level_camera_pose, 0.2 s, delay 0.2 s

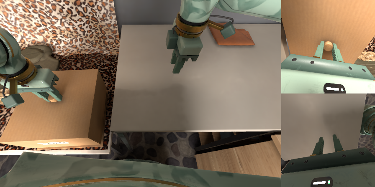R 113 303 280, -1 100 1, 3 1 -100, 31. L -298 376 201, 1 100 -1, -100 1 -4, 27. Base. Head 5 60. Camera 559, 0 87 50, 100 0 0
R528576320499600501503501400031 L425594300501600499400501496027 B500500500 E500500

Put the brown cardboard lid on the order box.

L425595300501600499400501496018 E501500
